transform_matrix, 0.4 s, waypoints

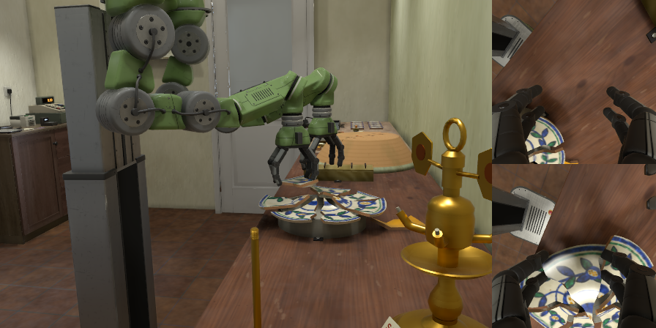R 387 98 101, 1 -1 -100, 90 43 0, 77, tips 19 -45 146, 18 48 146, -18 50 147, -18 -50 146. L 469 269 107, 0 0 -100, 75 66 0, 98, tips 19 57 147, 18 -57 147, -18 -56 147, -18 57 146. Base. Camera 456 -1171 392, -16 97 -19, 99 15 -3
right matrix: -0.430 0.903 0.006 0.387 0.903 0.430 -0.015 0.098 -0.016 -0.001 -1.000 0.101; gripper: 0.077; thumb: 0.019 -0.045 0.146; index: 0.018 0.048 0.146; middle: -0.018 0.050 0.147; ring: -0.018 -0.050 0.146
left matrix: -0.662 0.750 0.004 0.469 0.750 0.662 -0.001 0.269 -0.003 0.002 -1.000 0.107; gripper: 0.098; thumb: 0.019 0.057 0.147; index: 0.018 -0.057 0.147; middle: -0.018 -0.056 0.147; ring: -0.018 0.057 0.146
base: 0.000 0.000 0.000

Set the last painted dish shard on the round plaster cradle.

right matrix: -0.354 0.935 0.001 0.378 0.935 0.354 -0.013 0.107 -0.013 -0.004 -1.000 0.097; gripper: 0.062; thumb: 0.019 -0.036 0.146; index: 0.019 0.031 0.145; middle: -0.017 0.032 0.146; ring: -0.017 -0.030 0.145
left matrix: -0.662 0.750 0.004 0.469 0.750 0.662 0.000 0.269 -0.002 0.003 -1.000 0.108; gripper: 0.097; thumb: 0.019 0.058 0.147; ring: -0.018 0.057 0.147
